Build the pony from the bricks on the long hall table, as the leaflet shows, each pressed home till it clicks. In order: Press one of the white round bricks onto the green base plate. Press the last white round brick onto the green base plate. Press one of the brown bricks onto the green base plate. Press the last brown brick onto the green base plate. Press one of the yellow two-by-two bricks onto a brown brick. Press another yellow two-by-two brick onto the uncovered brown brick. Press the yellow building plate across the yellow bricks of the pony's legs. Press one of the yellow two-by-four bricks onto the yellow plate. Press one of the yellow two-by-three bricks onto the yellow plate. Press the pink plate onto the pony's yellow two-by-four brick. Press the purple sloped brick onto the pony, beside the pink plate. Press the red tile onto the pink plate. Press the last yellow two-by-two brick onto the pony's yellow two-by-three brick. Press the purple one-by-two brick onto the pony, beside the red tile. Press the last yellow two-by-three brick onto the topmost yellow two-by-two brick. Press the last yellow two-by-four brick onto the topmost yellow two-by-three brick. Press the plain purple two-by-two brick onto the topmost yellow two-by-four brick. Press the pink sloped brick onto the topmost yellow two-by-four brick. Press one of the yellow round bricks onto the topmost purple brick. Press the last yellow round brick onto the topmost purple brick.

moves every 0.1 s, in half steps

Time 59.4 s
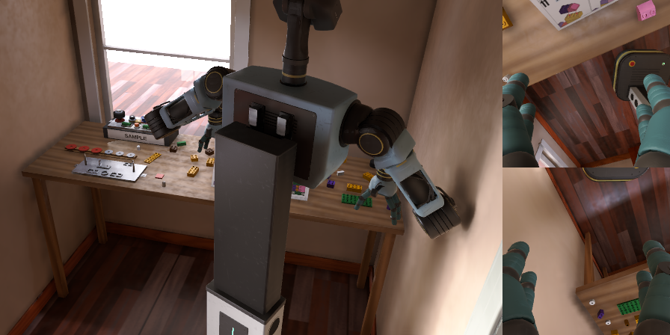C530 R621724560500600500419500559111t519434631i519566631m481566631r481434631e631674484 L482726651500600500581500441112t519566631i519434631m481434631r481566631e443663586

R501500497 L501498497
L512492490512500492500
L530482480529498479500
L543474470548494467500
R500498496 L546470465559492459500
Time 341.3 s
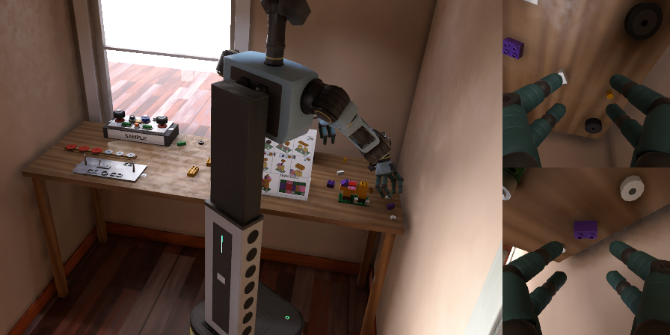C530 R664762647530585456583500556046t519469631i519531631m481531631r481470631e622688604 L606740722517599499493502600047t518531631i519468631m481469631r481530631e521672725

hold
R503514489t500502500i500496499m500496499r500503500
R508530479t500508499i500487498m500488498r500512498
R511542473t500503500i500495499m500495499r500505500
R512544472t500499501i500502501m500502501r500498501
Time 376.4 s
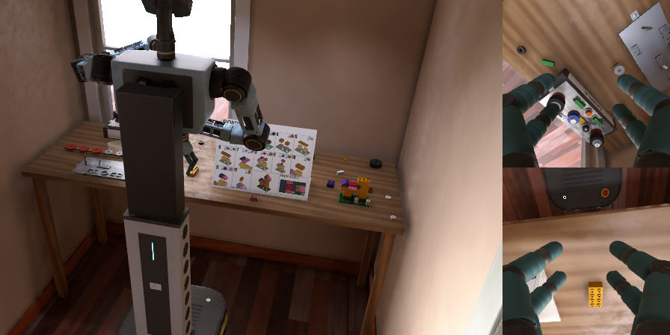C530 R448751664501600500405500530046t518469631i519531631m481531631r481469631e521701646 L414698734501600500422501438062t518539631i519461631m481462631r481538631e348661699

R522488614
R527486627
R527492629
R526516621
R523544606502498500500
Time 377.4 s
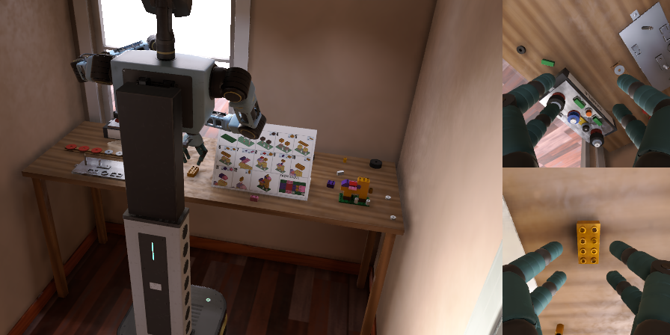C530 R455761700501600500404501529046t518469631i519531631m481531631r481469631e517696657 L414698734501600500422501438062t518539631i519461631m481462631r481538631e348661699

hold
R500500498500500502500
hold
R502500498
hold
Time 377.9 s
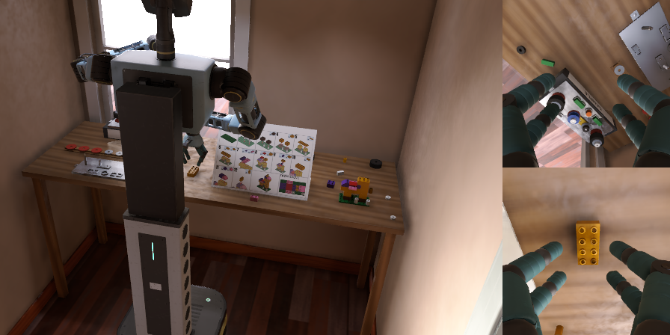C530 R455762700500600500404500529046t518469631i519531631m481531631r481469631e517696657 L414698734501600500422501438062t518539631i519461631m481462631r481538631e348661699

R499510496t500503500i500496500m500496500r500504500
R497526496t500508498i500488498m500488498r500512498
R497542496t500504499i500494499m500494499r500506499
R498550498t500499500i500501500m500502500r500498500
R500548498i500505501
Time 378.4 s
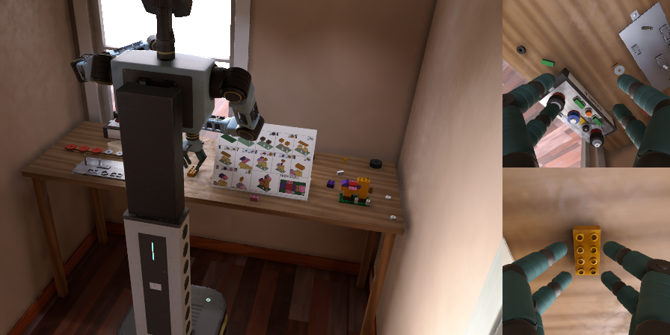C530 R454769700500600500404500529037t518472631i519526630m481526630r481474630e515697656 L414698734501600500422501438062t518539631i519461631m481462631r481538631e348661699

R502540498
R501528496
R502518498
R502510498
hold
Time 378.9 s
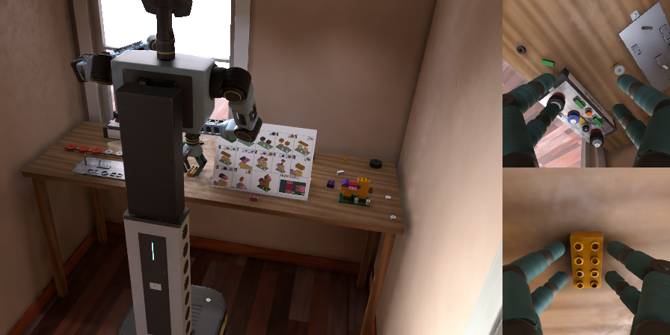C530 R454774700500600500404500529041t518471631i519529631m481529631r481471631e513698656 L414698734501600500422501438062t518539631i519461631m481462631r481538631e348661699

hold
hold
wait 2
Rt500511500i500488500m500489500r500511500
Rt500512500
R500498500t500512500i500488500m500489500r500511500
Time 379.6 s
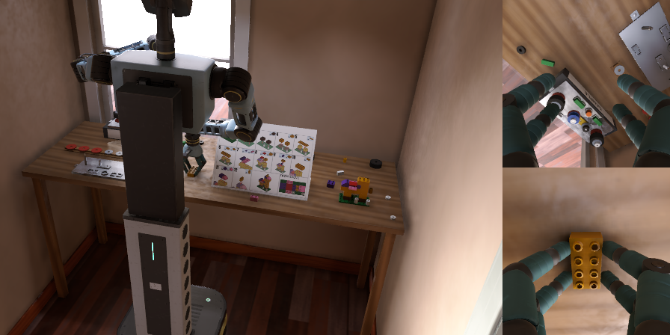C530 R454774700500600500404500529028t518478631i519522632m481522631r481478631e513698655 L414698734501600500422501438062t518539631i519461631m481462631r481538631e348661699

Rt500505498i500491497m500492498r500507498
Rt500517492i500472487m500474488r500526488
Rt500528485i500458473m500459475r500540475
Rt500530483i500455469m500456470r500543471
Rm500457471
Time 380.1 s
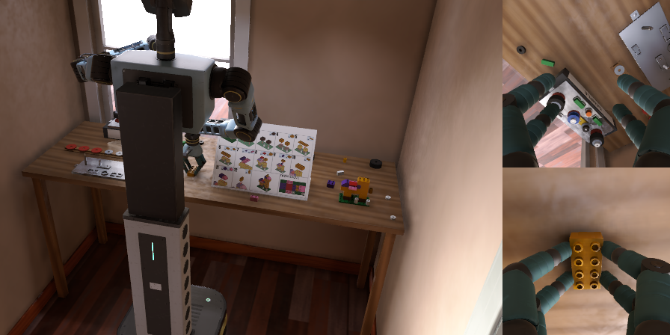C530 R454774700500600500404500529024t518480630i519521631m481521631r481480630e513698656 L414698734501600500422501438062t518539631i519461631m481462631r481538631e348661699

Rt500529485r500542472
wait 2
R502482498
R502462498
R501436496
R501414494
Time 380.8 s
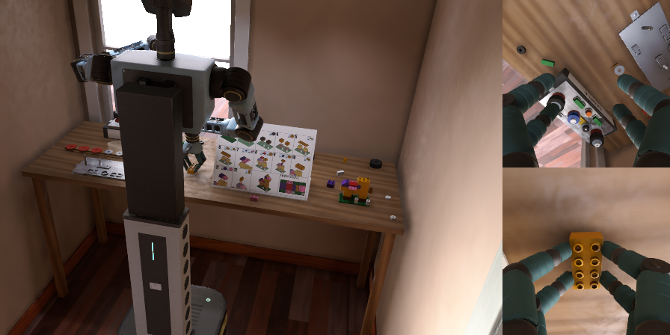C530 R454769700500600500404500529024t518480630i519521631m481521631r481480630e515698656 L414698734501600500422501438062t518539631i519461631m481462631r481538631e348661699

R498394488
R497382482
R496374472e521478519
R494374462
R490380449
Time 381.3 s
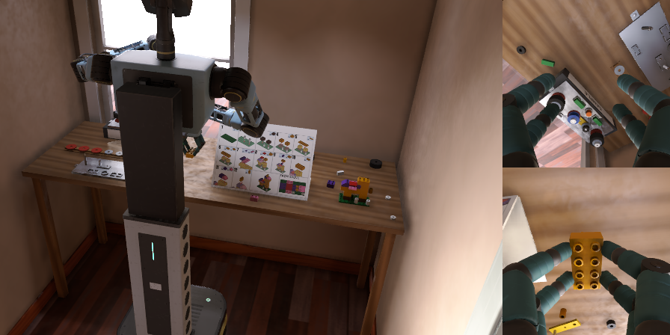C530 R453746696500600501404499529024t518480630i519521631m481521631r481480630e520694658 L414698734501600500422501438062t518539631i519461631m481462631r481538631e348661699

R488386441e507482519
R489400445e509470531
R493418455e511460541
R497446470e508466535
R499472484
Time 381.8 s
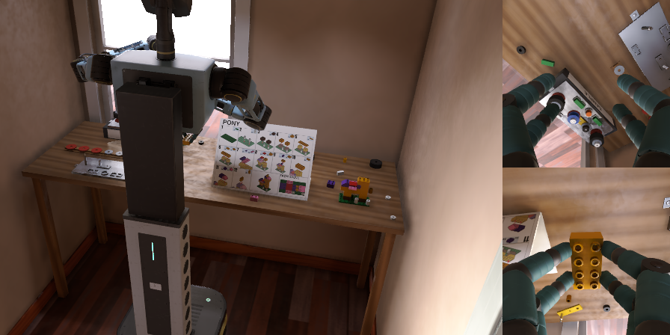C530 R451727687500600501404500529024t518480630i519521631m481521631r481480630e522689664 L414698734501600500422501438062t518539631i519461631m481462631r481538631e348661699

hold
hold
hold
Rt501528486i500456469m500457470
B499497500
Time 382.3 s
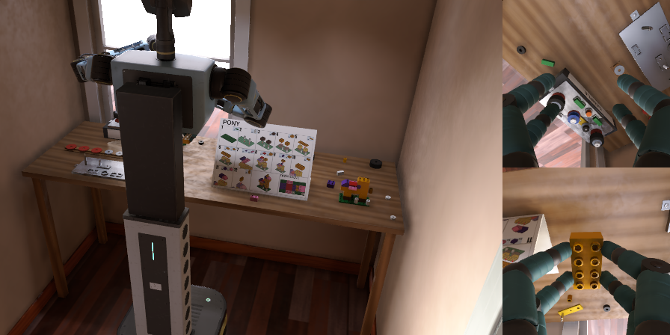C530 R451726686500600500404500529024t518480630i519521631m481521631r481480630e522688665 L414698734501600500422501438062t518539631i519461631m481462631r481538631e348662699

B498490500
B496480501
B493469501
B490459501
B488451501
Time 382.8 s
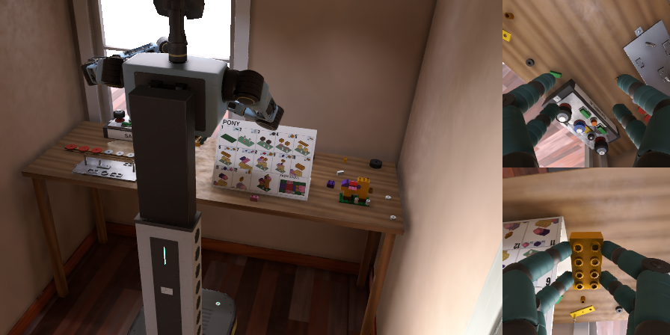C530 R465726680500600500404500529024t519480630i519521631m481521631r481480630e535688659 L428698728501600500422501437062t518539631i519461631m481462631r481538631e360662693

B487444501
B487439501
B486437501
B485436501
B485436501
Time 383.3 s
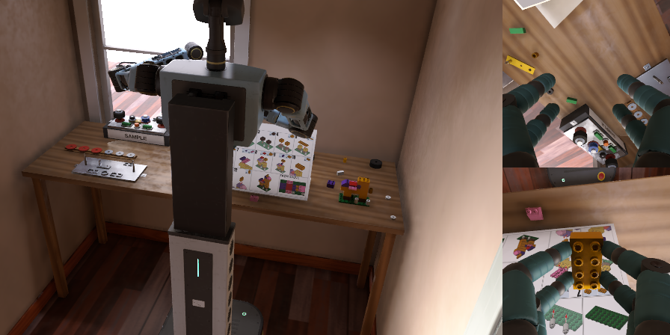C530 R493726667500600500404500529024t519480630i519521631m481521631r481480630e565688645 L456698714501600500422501437062t518539631i519461631m481462631r481538631e390662678

B486438501
B487443501
B489450501
B491458501
B492466501
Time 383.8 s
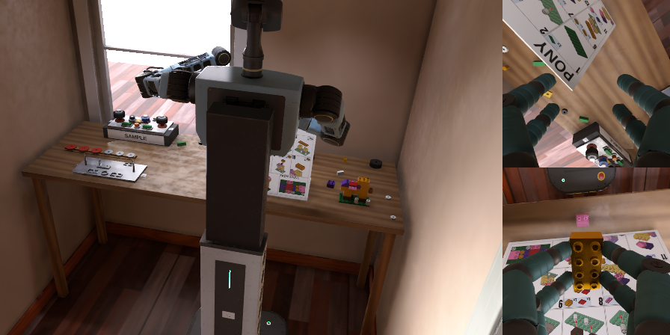C530 R523726653500600500404500528024t519480630i519521631m481521631r481480630e592688633 L485698700500600501423500437062t518539631i519461631m481462631r481538631e418662665

B494476501
B497487500
Rt499527487i500456468
hold
hold
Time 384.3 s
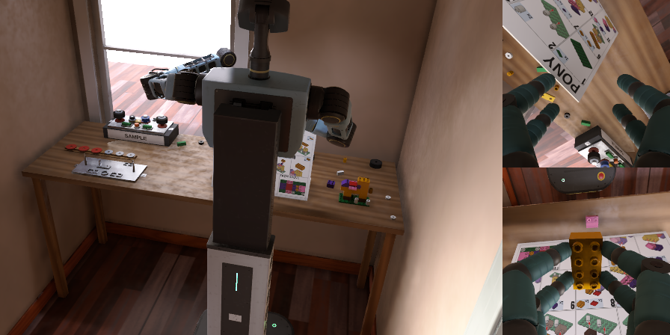C530 R527726651500600500404500528024t518480630i519520631m481521631r481480630e598688630 L489698698500600500423501437062t518539631i519461631m481462631r481538631e424662662

hold
hold
hold
hold
hold
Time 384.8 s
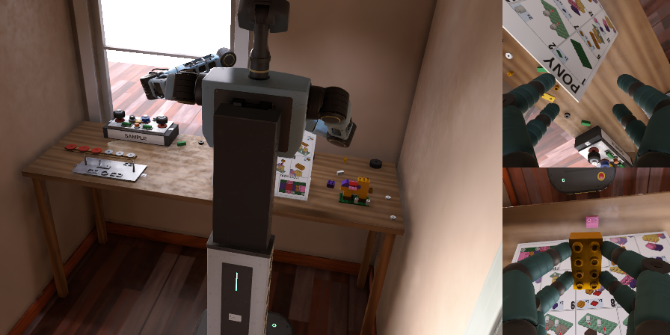C530 R527726651500600500404500528024t518480630i519520631m481521631r481480630e598688630 L489698698501600500423501437062t518539631i519461631m481462631r481538631e424662662

hold
R518502499500504500500e520488501
R540504498500510500500e544476499
R568504498500518500500e572462493
R591506499500526500500e588460479
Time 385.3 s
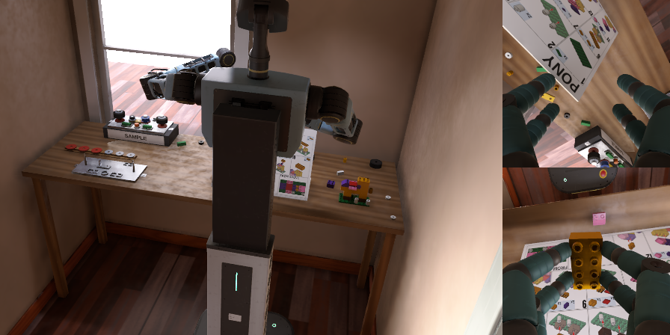C530 R533726651500600500406500534024t518480630i519520631m481521631r481480630e604685630 L489698698501600500423501437062t518539631i519461631m481462631r481538631e424662662

R611502502500534500500e599464457
R624502502500540500500e602468438
R632498501500546500500
R634496500500550498500
R636494502500552498500
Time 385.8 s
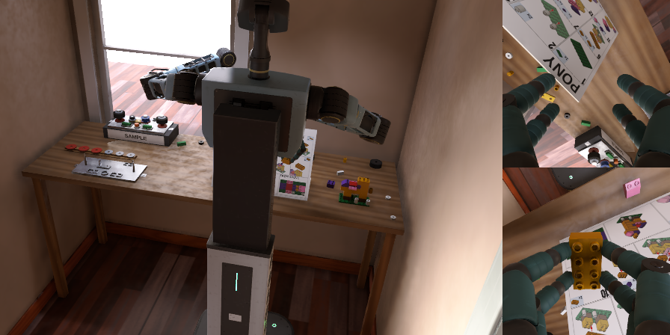C530 R559726652499600500421499561024t518480630i519520631m481521631r481480630e625678618 L489698698501600500423501437062t518539631i519461631m481462631r481538631e424662662

R634494502500554498500
R636494502500556498500
R634494502500558498500
R636496502500558498500
R634496502500558500500
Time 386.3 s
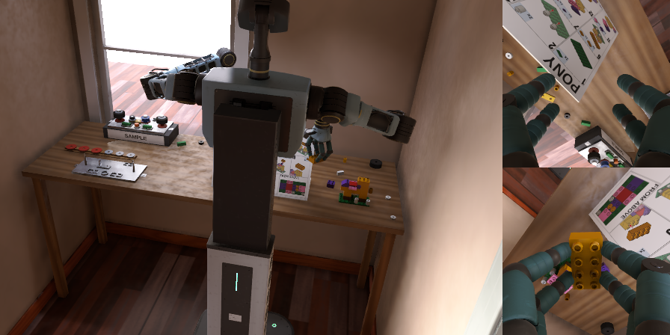C530 R587726653500600500451500587024t518480630i519520631m481521631r481480630e639667599 L489698698501600500423501437062t518539631i519461631m481462631r481538631e424662662

R634498502500558500500
R634502502500556498500
R634508502500556498500
R634514502500554498500
R632522501502552498500
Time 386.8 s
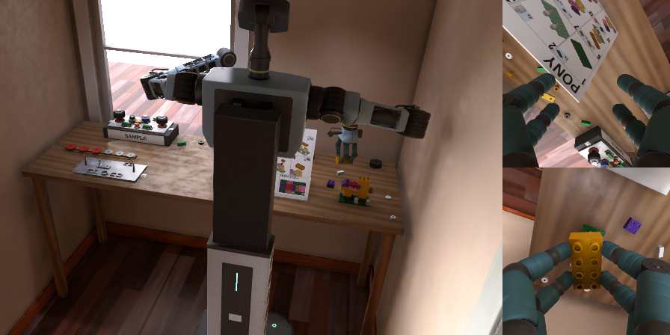C530 R614727654499600500489500599024t518480630i519520631m481521631r481480630e644656586 L489698698501600500423501437062t518539631i519461631m481462631r481538631e424662662

R628534501502548498500
R615552501502544498500
R601568501500540498500
R573576499500532498500
R546574499502522498500t501527488m500457469
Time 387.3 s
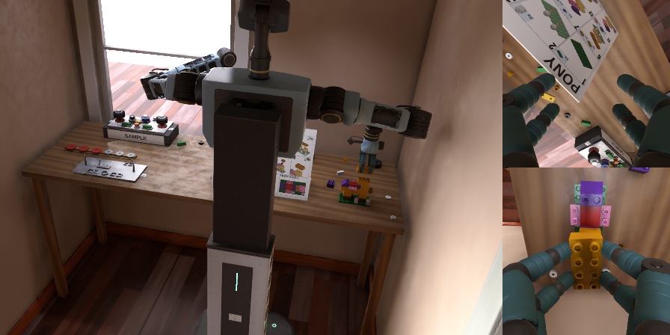C530 R636739655500600500518501598024t518480630i519520631m481521631r481480630e644655584 L489698698500600500423501437062t518539631i519461631m481462631r481538631e424662662

R522552499502512498500
hold
hold
hold
hold
R498500498
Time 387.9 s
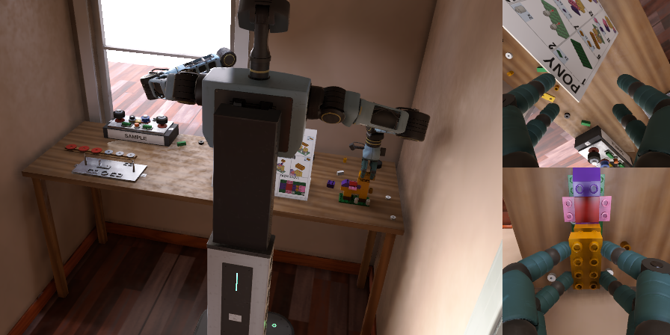C530 R638744655500600500521500598024t519479630i519520631m481520630r481480630e643658585 L489698698500600500423501437062t518539631i519461631m481462631r481538631e424662662

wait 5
R496496499
hold
hold
hold
R498504500
R498508502502500500500
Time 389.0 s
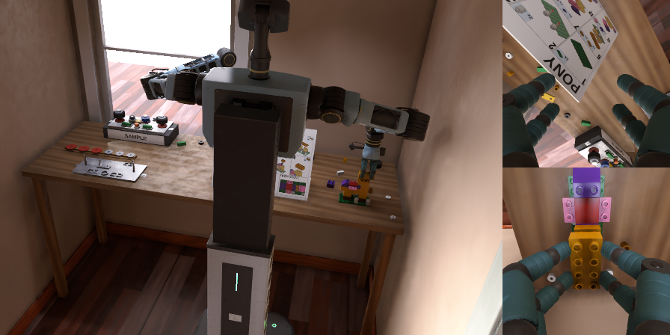C530 R637744655500600500521500598024t519479630i519520631m481520630r481480630e643658585 L489698698500600500423501437062t518539631i519461631m481462631r481538631e424662662

R498510502
R498508500
R500506498
R500506498
R500510498
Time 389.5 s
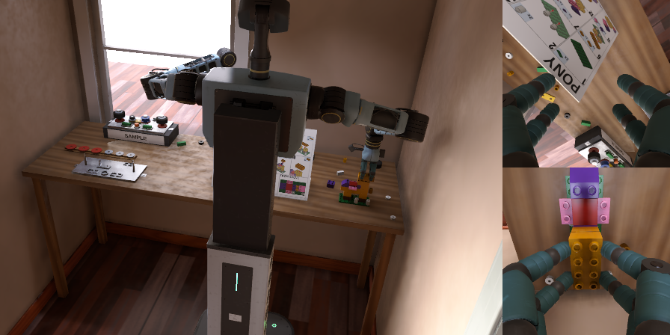C530 R637746655500600501521499598024t519479630i519520631m481520630r481480630e643659585 L489698698500600500423501437062t518539631i519461631m481462631r481538631e424662662

R498514498
R498518498
R498524498
hold
Rt500530484i500457471m500458472
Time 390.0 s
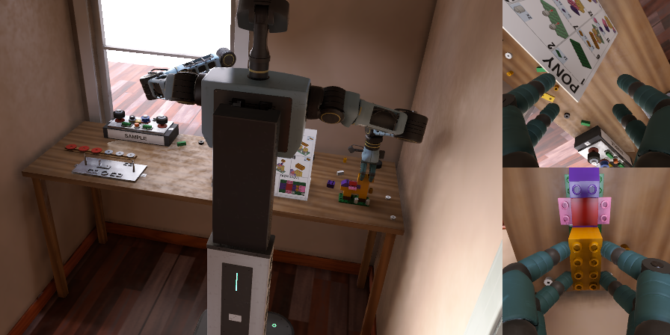C530 R637748655501600501521499598024t519479630i519520630m481520630r481479630e643660586 L489698698501600501423501437062t518539631i519461631m481462631r481538631e424662662

hold
hold
R500514498t500516494i500475489m500476489r500524489
R500512498t500500501i500499500m500499500r500499500
R500508498t500498500i500502500m500502500r500498500
R500504498t500496500i500504500m500504500r500496500
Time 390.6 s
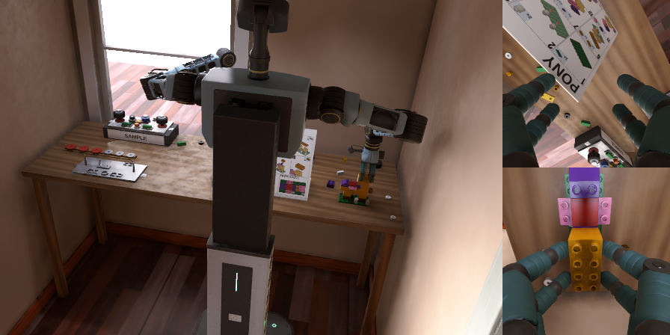C530 R637748655501600501521499598028t519477630i519522631m481522630r481477630e643660586 L489698698501600500423501437062t518539631i519461631m481462631r481538631e424662662

R500498498t500492500i500509500m500508500r500492500
R497486496t500491500i500509500m500509500r500491500
R495466497500502500500t500495501m500506501r500494501
R490448501500508498500r500498501
R471446521499530496500
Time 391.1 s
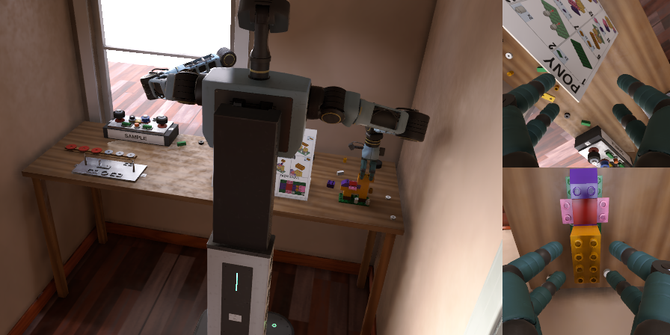C530 R637744655501600501522499597046t519469631i519531631m481530631r481469631e643658585 L489698698500600500423501437062t518539631i519461631m481462631r481538631e424662662

R449456540497556496500
R435476552497576494500
R431492555495586495500
R433508552495588493500
R436516548495588495500e468552570
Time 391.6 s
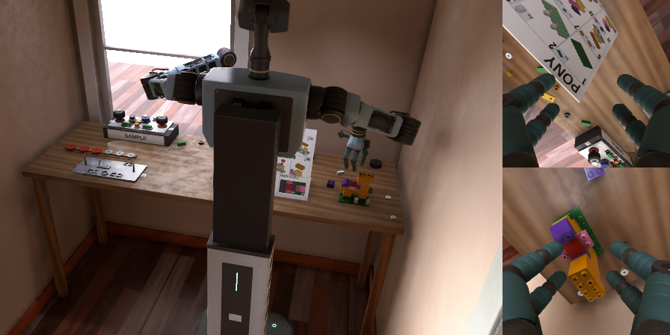C530 R626740665504600497566500575046t519469631i519531631m481531631r481469631e640665594 L489698699500600500423501437062t518539631i519461631m481462631r481538631e424662662

R440524545495588495500e464548568
R442530543493588495500
R446538543493588497500
R449546540493588497500
R453556537494588499500
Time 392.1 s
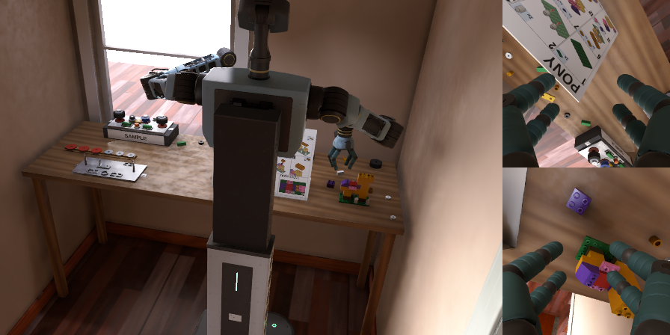C530 R615747674502599490597500522046t519469631i519531631m481531631r481469631e632675607 L489698698500600500423501437062t518539631i519461631m481462631r481538631e424662662

R456564533494588499500
R463572526494582499500
R470572519496570501500
R481552509498548500500
R492528503
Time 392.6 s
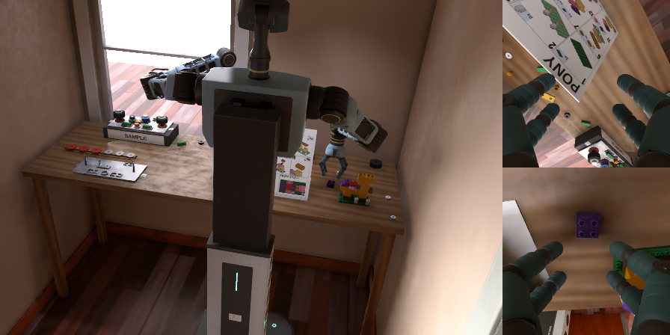C530 R607760680495599485595500469046t519469631i519531631m481531631r481469631e622684615 L489698699500600500423501437062t518539631i519461631m481462631r481538631e424662662

R498510498
hold
hold
hold
R502518500t500502500i500497500m500496499r500504499
R502536500t500507499i500489499m500488498r500512498
